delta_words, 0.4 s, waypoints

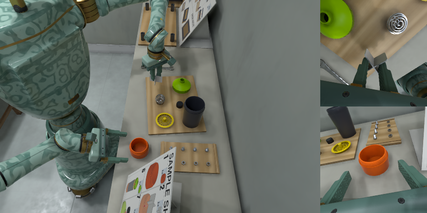R -118 740 386, 92 38 13, 13 1 -99, 96. L -3 694 716, 1 100 -1, -82 0 -57, 21. Base. Camera 781, 2 79 62, 100 -2 0

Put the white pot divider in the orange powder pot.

R right 0 L left 27 up 22 near 154 tipaway 0 close 4 B500500500
